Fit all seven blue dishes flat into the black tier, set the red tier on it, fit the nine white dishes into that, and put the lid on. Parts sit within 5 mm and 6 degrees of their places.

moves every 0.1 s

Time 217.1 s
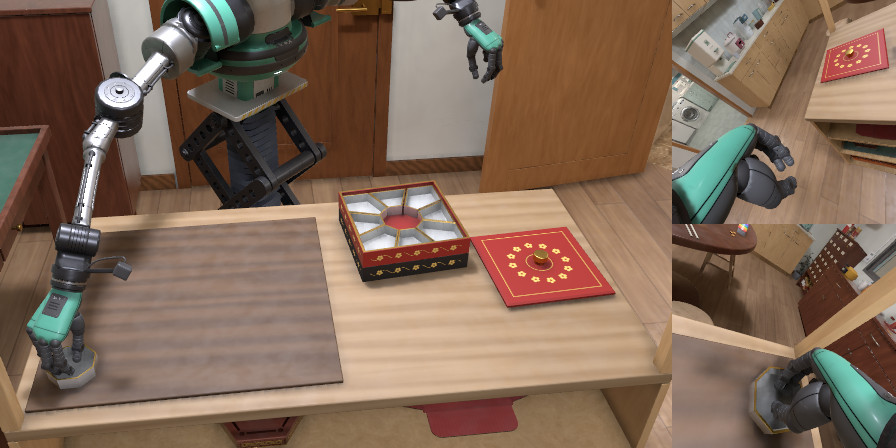C536 R383735467499600499465499406014t515533624i523561625m506561626r490540566l479539559e392661571 L594687668500600500422500562013t515467624i524440625m507439625r490460566l478461560e550658763

hold
Rt500490501i498509500m498493500
Rt500478500i497512500m498483491
Rt500480500i498518502m499483491
Ri499519501m501485490
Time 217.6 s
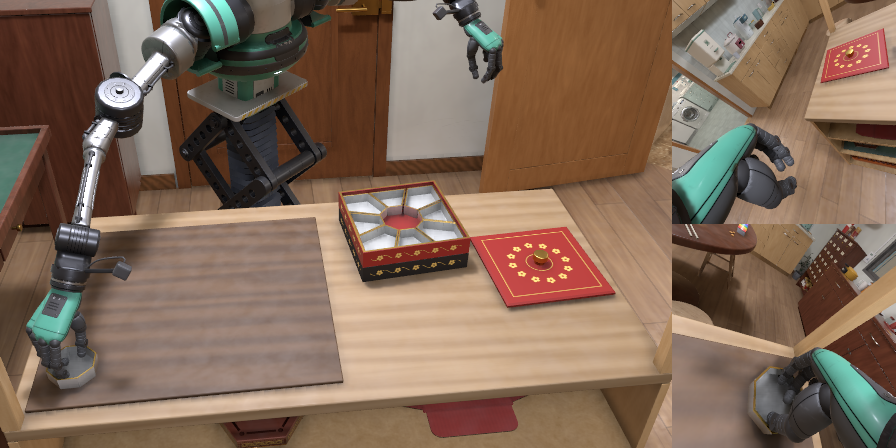C536 R383735467499600499465499406030t515515624i521574626m504546618r490540566l479539559e392661571 L594687668500600500422500562013t515467624i524440625m507439625r490460566l478461560e550658763

Rt500494500i500518500m501490491
Rt500490500i500519499
Rt499485499i500519498m500497494
Rt499481499i501519498m500498495
Rt499481499m500499495
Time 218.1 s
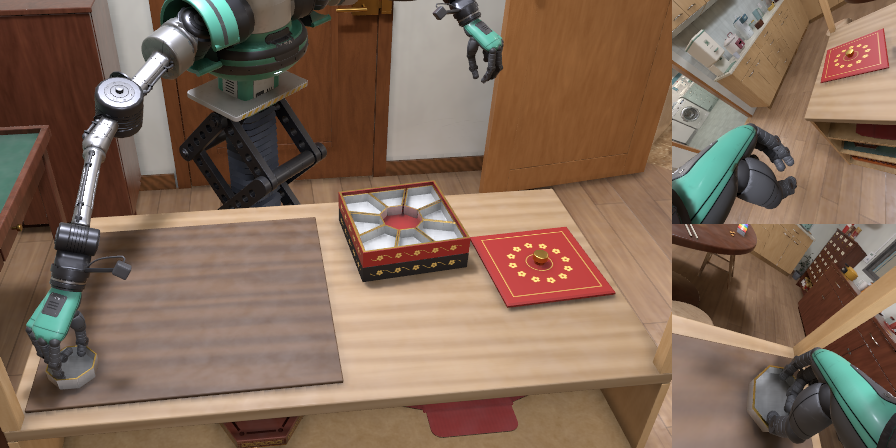C536 R383735467499600500465499406024t516519623i520580627m505535607r490540566l479539559e392661571 L594687668500600500422500562013t515467624i524440625m507439625r490460566l478461560e550658763

Rt499475499i502519498m500499494
Rt498472499m500499494
R500502500
hold
R500502500
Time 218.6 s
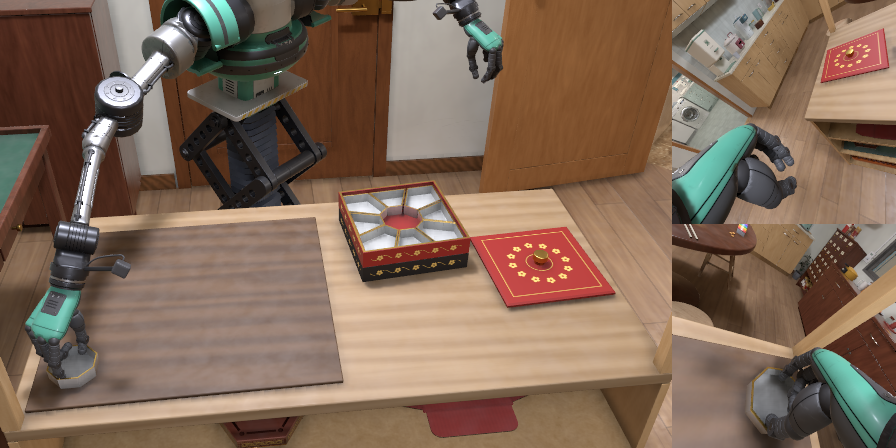C536 R383734467499600500465499406026t516515625i521579627m505534600r490540566l479539559e392661571 L594687668500600500422500562013t515467624i524440625m507439625r490460566l478461560e550658763

R500500500
R500494500
R500487500
R500479500
R500472501
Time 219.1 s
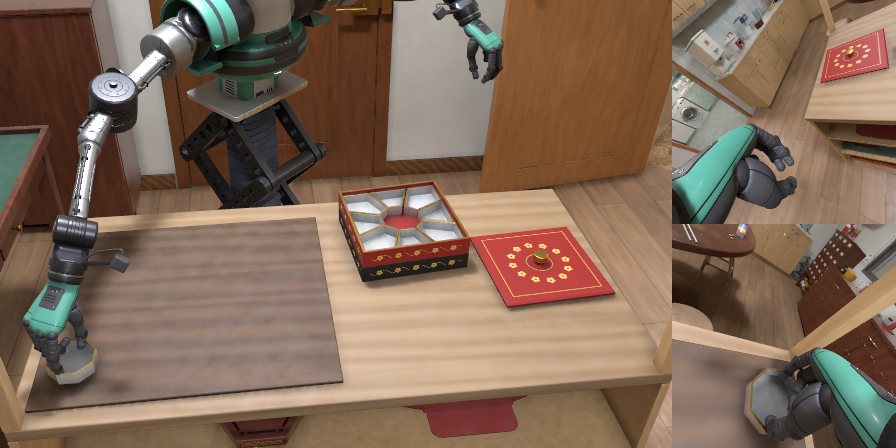C536 R383729467499600500465499406027t516514625i521578627m505534599r490540566l479539559e389658572 L594687668500600500422500562013t515467624i524440625m507439625r490460566l478461560e550658763

R500467501
R500464501
R500467500
R500473500
R500484500
